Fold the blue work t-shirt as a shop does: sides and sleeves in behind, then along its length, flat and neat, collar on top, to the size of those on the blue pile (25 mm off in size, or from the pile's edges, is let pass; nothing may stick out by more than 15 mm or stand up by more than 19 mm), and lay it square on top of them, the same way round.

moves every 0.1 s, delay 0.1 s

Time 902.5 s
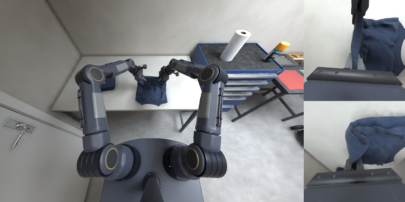C557 R514666411454586524500527404009e567582330 L486666411545586525500527404009e433582330 E500557

hold
L500499499
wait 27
R501502501501500500500 L500501501
R501505504 L500504504501500500500
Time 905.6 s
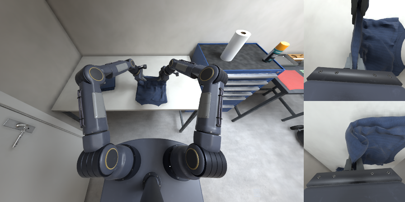C557 R514666411454586524500527404009e567582330 L486666411545586525500527404009e433582330 E500557

R500507507501500500500 L500508507
R500509508501500500500 L500509509502500500500
R500511509502500500500 L500511510
R500512511502500500500 L500512511502500500500
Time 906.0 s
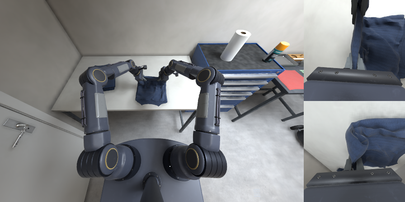C557 R514670414454585525500529404009e566586332 L486670414545585526500529404009e434586331 E500557

R500513513503500500500 L499514512502500500500
R500515513 L499515513503500500500
R500516514503500500500 L500515514503500500500
R500516514503500500500 L500516514503500500500
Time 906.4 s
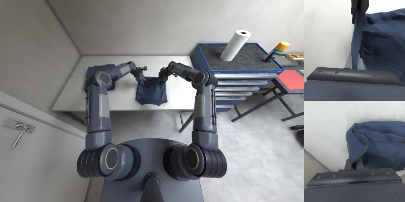C557 R514676420454584528500531405009e564594335 L486676420545585528500532405009e436594334 E500557

R500516513503500499500 L500515513503500500500
R501515513503500499500 L500515512503500500500
R500514512503500500500 L500514512503500500500
R500514511503501500500 L500514511503500500500
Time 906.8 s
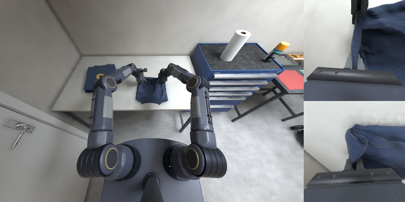C557 R514683426455584531501535406009e560603337 L486683426545584531500535406009e440603336 E500557

R500513510503501500500 L500512510503500500500
R500511508503500500500 L500510509
R500509506 L500508507502499500500
R500509504501500500510 L500507505502499500510
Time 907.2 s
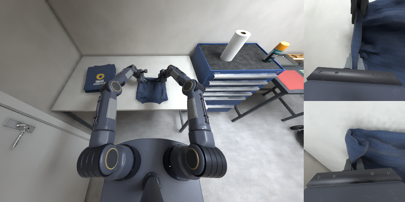C557 R514688431454582534500539408010e557612338 L486688431545583533500538407009e444613338 E500557

R499507502 L499504502
R499505501501500500518 L500502501501500500519
R499502503 L500500504
R500499505502500500526 L500498506502500500535
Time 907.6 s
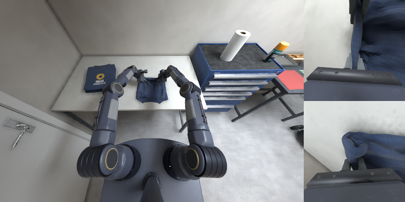C557 R514689433454581536500540408025e555617338 L486689433545582535501539408018e445616338 E500557

R499499505 L500498506502501500500
R499499504502499499513 L500498505502501500515
R499497504 L501497505
R499496502 L501496502501500501500
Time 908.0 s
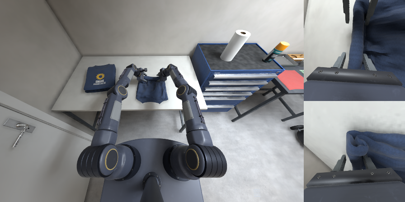C557 R514687436454581537501542409053e551621338 L486687436546581537500542409053e450622338 E500557

R499493500 L501493500
R499490497501501500500 L499489497502499501500
R501486494502501499500 L499487494502499501500
R503484492502501498503 L498484492502499502503
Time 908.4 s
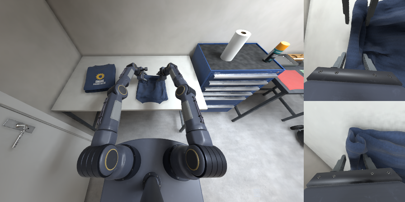C557 R513685436455581538500543410054e549621338 L486685436544581539500543410054e451620337 E500557

R502484491502501498500 L499484491501499502500
R502483491501501497500 L497482491501499503500
R503482490498501496500 L497482490499499504500
R503481489496502496500 L497482489496498504500
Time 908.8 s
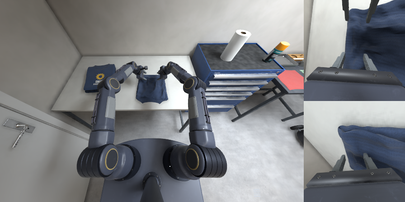C557 R515678434459582540500544410057e557606337 L485678433541582541500544410057e443606337 E500557

R503483488495502496500 L497483488495498504500
R504484488495502496500 L496484487495498504500
R503486488496502496500 L496486487496499504500
R504487488496502496500 L496488489496499504500
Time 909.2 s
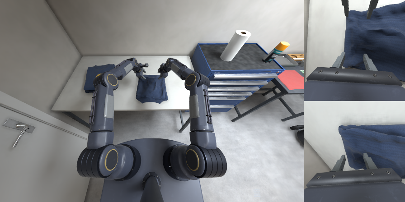C557 R516672429465586536500538408057e556597336 L484671429535587536501538408057e444597336 E500557

R504491489497501497500 L497490490497499503500
R503492492498500498500 L498492492497499502500
R501496495498500499500
hold
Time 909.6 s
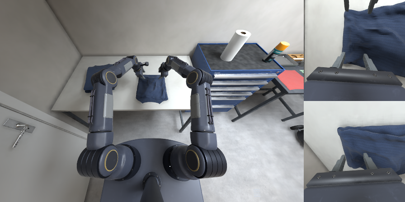C557 R517668426468589533500535406057e556591335 L482668426531589533500534406057e444591334 E500557

hold
L500499498
hold
hold
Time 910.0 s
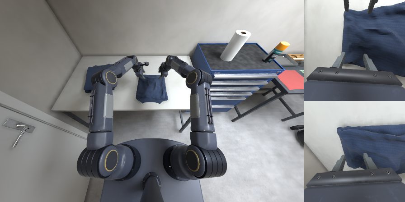C557 R517668426469589532500534406057e556591335 L483668426531589532500534406057e444591334 E500557

R501499498500502500503 L500499497500498500503
R502499497500504500505 L500499495499495500505
R503498496499505500500 L500499493498493499500
R503499495498505501507 L500499493497492499507
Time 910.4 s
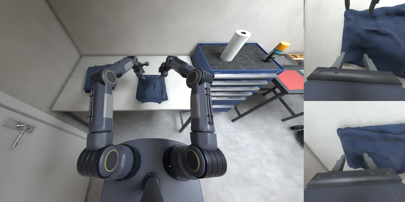C557 R518668425470589533497534406062e556590334 L483668425530590533505533406057e444589334 E500557

R503498495498507501500 L500500493496491499500
R504499495498508501500 L501500492496490499503
R504498495498508501500 L501500490496489499500
R504499494497509501506 L501499490496488498504
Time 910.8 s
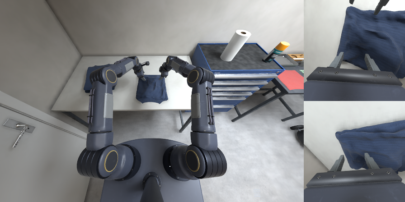C557 R519668424472590533487531406064e556587333 L483668422527591532518528406067e445587333 E500557

R504498494497510501500 L501500490496487498500
R505497494497510501504 L501501489495486498503
R505498493497511502500 L501501488494485498500
R506498493497512502504 L501501488494485498505
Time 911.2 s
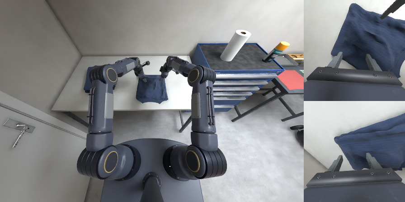C557 R521667422475591533473526407074e556584332 L483669418523592531537521409074e447583332 E500557

R506498493496512501500 L501502487494484498500
R506498493496512501504 L501503487494484498504
R506498492496512501500 L501503487494483498500
R506498492497512502504 L501502487494483498504
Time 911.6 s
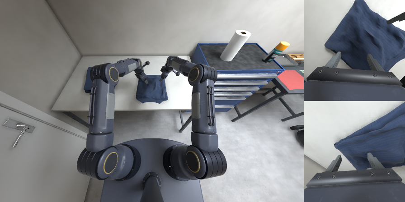C557 R524667420479592532457521412082e555581331 L484670414520594528557512419083e451579330 E500557

R506498492496513502500 L502503486494483498500
R506498493496513502504 L502503487494483498504
R506498493496513501500 L501504487494482498500
R506498492496513501504 L502504487494482498505
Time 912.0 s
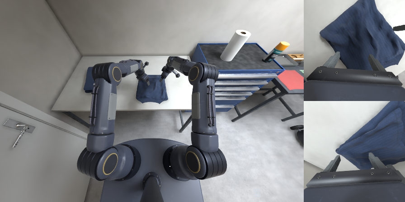C557 R526666417482593531441515421090e554578330 L484672409516596524576503435091e454577329 E500557

R506498492496513501500 L503504486496483499500
R507498493497512501504 L505504485498483500504
R506498493497512502500 L506505485499483501500
R505498493497512502503 L507506486499483501503
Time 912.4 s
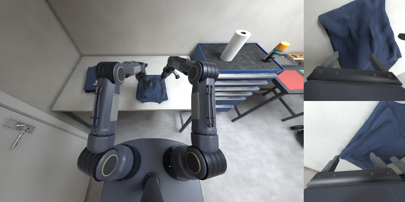C557 R529666414486595529427510432098e552575329 L486674403511597522590499457100e459574327 E500557

R505498493496511501500 L508507487498484501500
R505498494497511501503 L507507488498485500503
R505498495497510501500 L506508489499486500500
R504498494497509501500 L505509491499487500503
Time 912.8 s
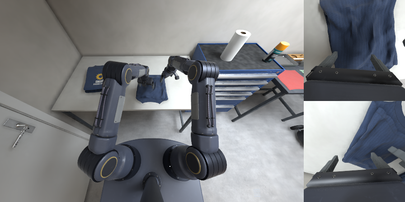C557 R531666412488596526416505445104e551574328 L489677398505597522598499479106e467572325 E500557

R504498495497508501500 L504510493499488501500
R504498495498508501505 L502509496499489501500
R503499496498507501500 L502510497499491500500
R502499496498506501500 L501511498500493500500
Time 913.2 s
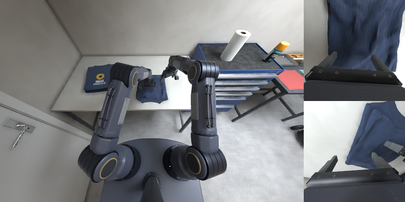C557 R533665411490597524410502456109e551573327 L490681396501598521600500496109e473574324 E500557

R502499496498505500500 L500514498500496500500
R502499496499504500500 L500514499
R501499497500503500500 L499510499
hold
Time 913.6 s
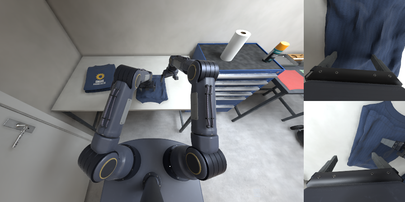C557 R534665409491597522408500462109e550572327 L491687396500598521600500501109e475578325 E500557

hold
R500499499
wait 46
L500501499
L500503499
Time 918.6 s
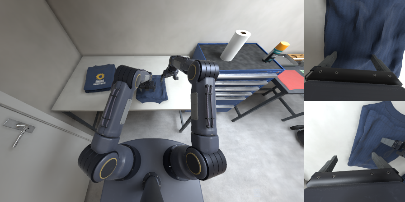C557 R534665410491597523407500462109e550572327 L491687396500598521600500500109e475578326 E500557

L499505498
L499506498
L500506498
L500506498
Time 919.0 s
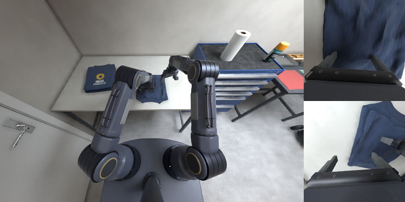C557 R534665410491597523407500462109e550572327 L490690396500598521600500500109e475580326 E500557

L500505499
L499504499
hold
hold
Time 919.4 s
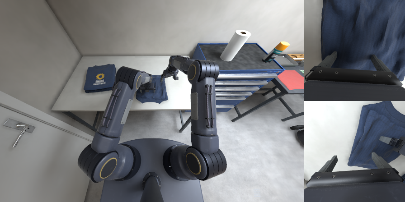C557 R534665410491597523407500462109e550572327 L490691396500598521600500500109e476581327 E500557

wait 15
R499499500 L500500496
R498499500500501500500 L500500493
R496500500500502500500 L500501491
R495500501501503500500 L499501490
R494501502501503501500 L499500488
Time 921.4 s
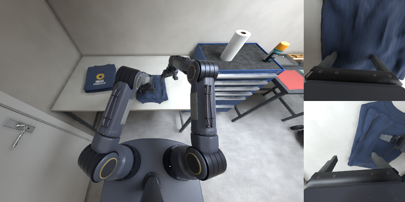C557 R533665410491597523407500464109e549572327 L491692394500598521600500500109e476580326 E500557

R493501502501504501500 L499500486
R492502502501504500500 L499501485
R490503503501504500500 L499500484
R489504503501504500500 L500500484
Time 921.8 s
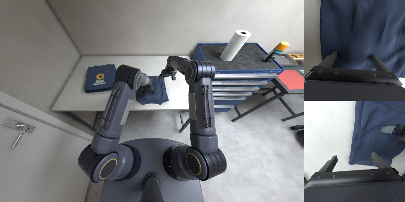C557 R530666411492597524405500469109e547573328 L490692389500598521600500500109e477577324 E500557

R487505503501504500500 L500501483
R486504504502505500500 L499501483
R485505504502506500500 L499500482
R484506504501506500500 L500500482
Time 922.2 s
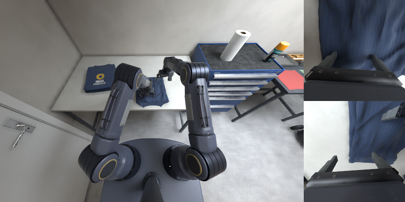C557 R525668413493596526403500475109e543576329 L490692383500598521600500500109e478573322 E500557

R481507504501506501500 L500500482
R480508504501507501500 L500500483
R479509504501507500500 L500500483
R479509504501506500500 L500500484
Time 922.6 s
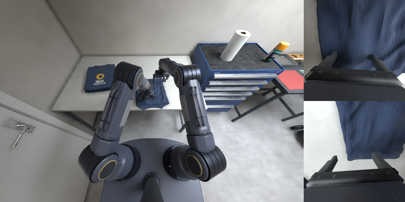C557 R518672415495596528401500484109e536580330 L490692376500598521600500500109e479570319 E500557

R479509504502506500500 L500500484
R479508504502505500500 L500500485
R480508503501505500500 L499500486
R481508503500504500500 L499500488
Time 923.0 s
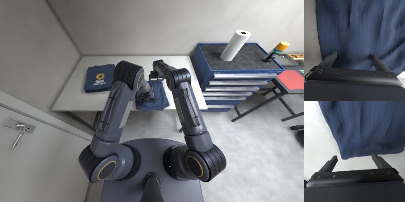C557 R510676417498595530400500492109e529586330 L491692370500598521600500500109e480568317 E500557

R483508502501504500500 L500500489
R487506502501503500500 L500500491
R489504501501503500500 L500500493
R494502500
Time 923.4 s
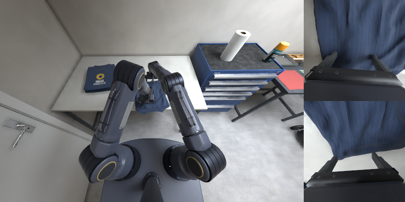C557 R502679419500595531400500498109e524593331 L490692366500598521600500500109e481566316 E500557

hold
R500499499
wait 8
R498499500
R495499501501498500500
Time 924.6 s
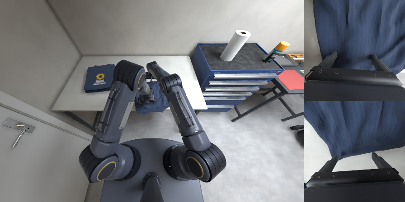C557 R501680419500595531400500500109e523595331 L490692366500598521600500500109e481566315 E500557

R493500501502497500500
R492499501502497500500 L500500498500500500500
R490499502502497500500
R490500502502497501500 L500501499
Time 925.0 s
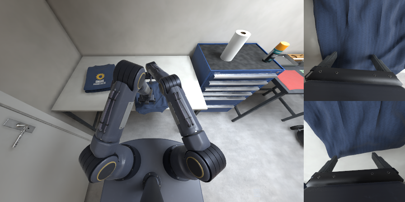C557 R498680420499594533400500496109e522596331 L490692366500598521600500500109e481566315 E500557

R489501502503496501500
R490501502503495500500 L501500499500500500500
R490502503504495500500
R491502503504496500500 L500501499500500501500
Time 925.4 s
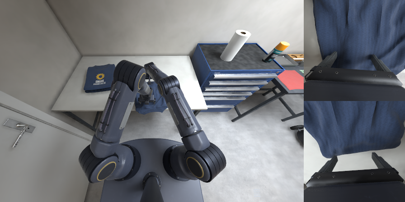C557 R494680421496593536400500491109e520598331 L490692365499598521600501500109e481566315 E500557

R491503502503496500500
R492503502503496501500
R493508502502497501500
R494511501502498500500
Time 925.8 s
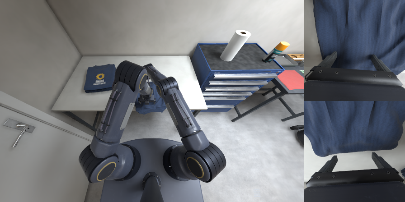C557 R490682423494591540401500485109e519599331 L490692366498598521600502500109e482566315 E500557

R496513500
R498511499501499500500
R501510499 L500501499500500501500
R501508499
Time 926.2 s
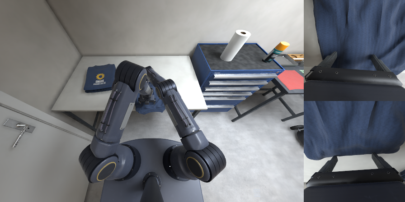C557 R488687424493591541402500483109e519604331 L490692366498598521600502500109e482566315 E500557

R500507499
R500505499
R500503499
hold
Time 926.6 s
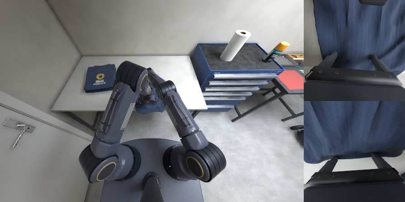C557 R488690424493591542402500482109e519607332 L490692366497598521600503500109e483566315 E500557

hold
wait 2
R500501498
hold
R502501499
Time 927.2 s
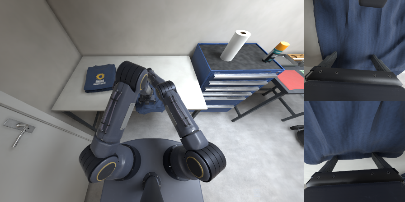C557 R488691424493591542402500482109e519607332 L490692366497598521600503500109e483566315 E500557

R503501498500501500500 L500500498500501500500
R505501498500502500500 L501500498500502500500
R506500497500503500500 L501501497500503500500
R508500497500504500500 L500501497500503500500
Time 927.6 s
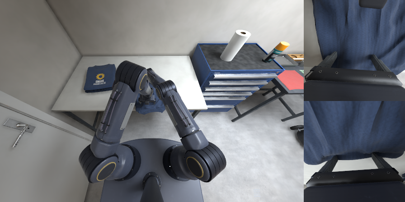C557 R489691424493591542401500484109e519606332 L491692365498598521600503498109e483566315 E500557

R509500497500504500500 L500500497500504500500
R509501496500504500500 L501501497500504500500
R509501496500504499500 L501501497500504500500
R510500496500504499500 L500500496500504500500
